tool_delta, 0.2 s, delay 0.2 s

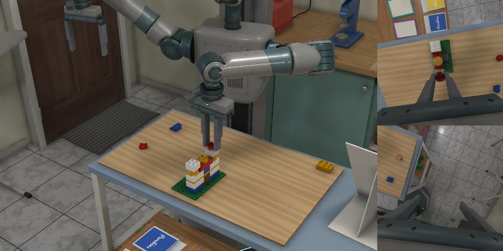R -392 739 1779, 0 100 0, -91 0 41, 128. L 44 875 1331, -1 100 1, -78 -1 62, 30. Base. Camera 1009, -2 52 86, 100 3 0

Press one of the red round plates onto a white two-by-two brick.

R500499500500500500500 L500502502500500500490 B500500500
